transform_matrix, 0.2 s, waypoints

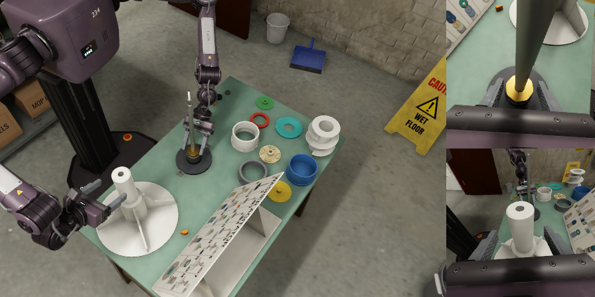R 442 -360 977, 0 91 -42, 100 0 0, 81. L 487 3 768, 10 -70 -71, -99 -15 0, 58. Base. Camera 954 -664 1915, -26 52 -82, 88 48 2
right matrix: -0.001 1.000 -0.002 0.442 0.422 0.002 0.906 -0.360 0.906 0.000 -0.422 0.977; gripper: 0.081
left matrix: 0.104 -0.989 0.105 0.487 -0.699 -0.148 -0.700 0.003 0.708 0.000 -0.707 0.768; gripper: 0.058
base: 0.000 0.000 0.000

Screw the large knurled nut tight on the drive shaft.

right matrix: 0.000 1.000 -0.003 0.443 0.423 0.002 0.906 -0.361 0.906 -0.001 -0.423 0.977
left matrix: 0.207 -0.956 0.207 0.487 -0.676 -0.292 -0.676 0.002 0.707 0.000 -0.707 0.768; gripper: 0.042
